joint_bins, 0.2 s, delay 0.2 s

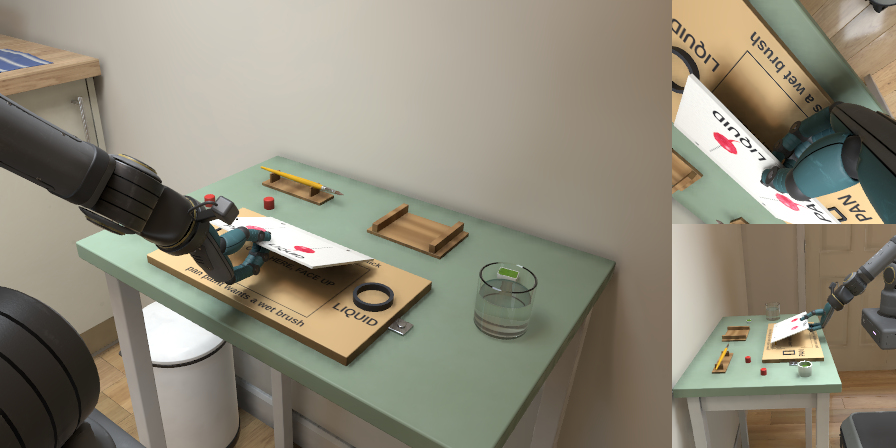R joints -110 38 -76 138 -40 -5 -89, 446 153 873, 99 -1 -12, -12 0 -99, 0, tips 14 32 104, 19 43 101, 4 43 99. Torso joints 479. Base. Camera -17 -306 1248, 71 53 -47, 60 -80 1

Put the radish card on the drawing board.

152 106 149 122 116 141 121 0 128 128 128 128 128 128 128 128 128 128 128 128 128
